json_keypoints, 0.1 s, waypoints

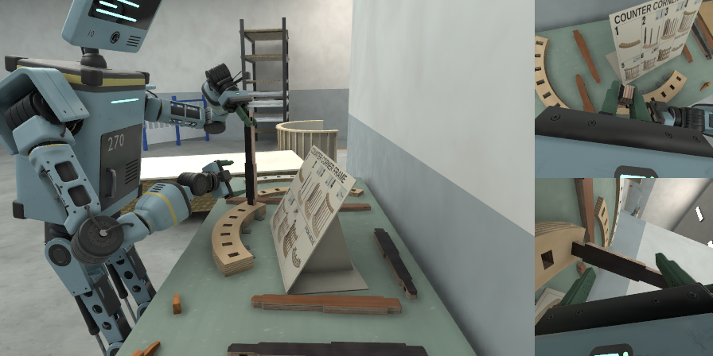R 426 93 149, 46 88 -15, -41 36 84, 100. L 481 129 335, 57 -35 -74, -52 -86 0, 18. Base. Camera 643 -1041 471, -9 96 -27, 100 9 -2
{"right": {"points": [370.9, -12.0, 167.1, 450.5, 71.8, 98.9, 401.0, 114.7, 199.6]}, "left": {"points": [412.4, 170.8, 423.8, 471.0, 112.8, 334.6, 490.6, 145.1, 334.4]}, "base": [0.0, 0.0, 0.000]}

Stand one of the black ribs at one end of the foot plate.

{"right": {"points": [370.6, -11.8, 167.1, 450.5, 71.9, 99.2, 400.6, 114.9, 199.6]}, "left": {"points": [412.8, 170.7, 420.5, 475.6, 120.2, 331.0, 486.2, 137.7, 330.9]}, "base": [-0.4, 0.6, -0.001]}
